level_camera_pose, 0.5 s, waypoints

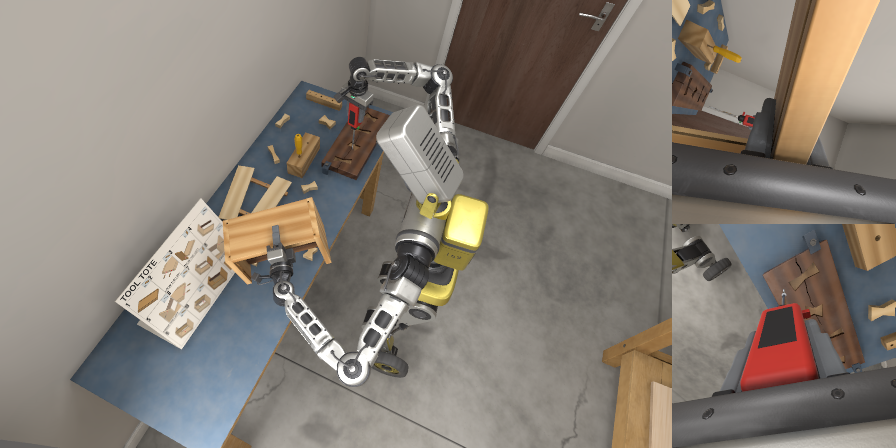R 103 1141 1177, 0 100 0, -78 0 63, 42. L -153 1152 679, -16 -1 99, -20 -98 -4, 18. Base. Camera 1473, 2 85 52, 100 -3 0
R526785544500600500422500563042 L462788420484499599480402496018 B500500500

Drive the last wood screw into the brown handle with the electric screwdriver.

R526785544500600500422500563032 L474785451503508600435424508000
